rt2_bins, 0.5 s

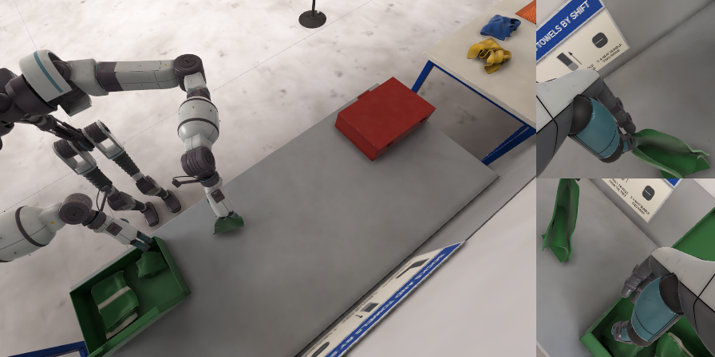R 663 137 1025, 0 0 -100, 93 38 0, 45, tips 21 25 154, 30 91 155, 6 91 155. L 789 463 1067, 0 0 -100, -100 -2 0, 0, tips 21 -39 152, 30 -60 154, 5 -56 152. Base. Camera 1156 489 1988, -39 18 -90, 55 83 -7

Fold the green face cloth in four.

0 128 128 128 128 128 128 158 128 128 128 128 128 128 128 128 128 140 142 148 129 127 131 255 128 128 128 128 128 128 128 128 128 128 128 128
